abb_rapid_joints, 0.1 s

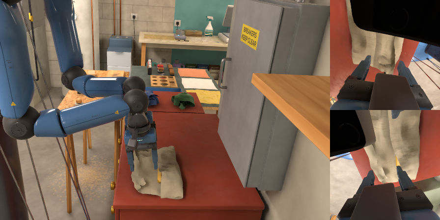R joints -9 -6 112 -1 -99 -81, 423 -164 976, 14 0 -99, 99 0 14, 65. L joints -40 6 99 -6 -97 -51, 418 -35 975, 16 0 -99, -99 0 -16, 78. Torso joints 844. Base. Camera 417 -979 1530, 7 91 -40, 100 -5 6
T_ROB_R: MoveAbsJ [-9.2,-5.6,112.0,-1.1,-98.5,-81.3], vmax, fine, tool0;
T_ROB_R: g_MoveTo 64.9;
T_ROB_L: MoveAbsJ [-39.7,6.1,98.6,-5.9,-97.5,-51.3], vmax, fine, tool0;
T_ROB_L: g_MoveTo 78.1;
Set_torso [843.7];
Set_base [0.0,0.0,0.0];

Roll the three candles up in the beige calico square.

T_ROB_R: MoveAbsJ [-5.4,-6.0,115.3,-0.5,-101.3,-85.1], vmax, fine, tool0;
T_ROB_L: MoveAbsJ [-38.1,5.2,102.7,-5.9,-101.1,-53.3], vmax, fine, tool0;
T_ROB_L: g_MoveTo 73.1;
